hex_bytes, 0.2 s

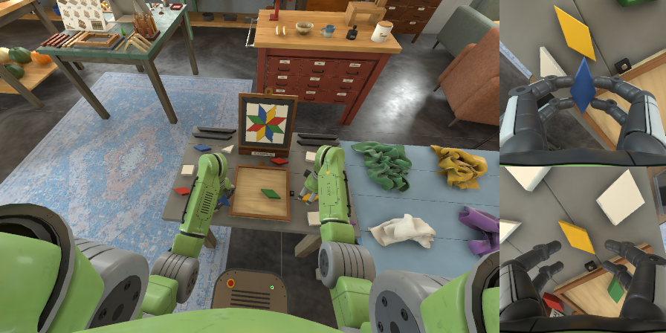R 255 739 356, 0 100 0, -61 0 -80, 61, tips 19 -38 140, 18 39 140, -18 39 140, -18 -39 140. L -119 745 332, -1 100 0, 63 1 78, 22, tips 19 20 131, 18 -18 131, -18 -19 131, -18 20 131. Base. Camera 797, 0 83 56, 100 0 0

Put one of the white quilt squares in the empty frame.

9C96DC7FF8008018788238008008008008008008008008008008008006369CD800807804A1EF0A800800800800800800800800800800800800800800800
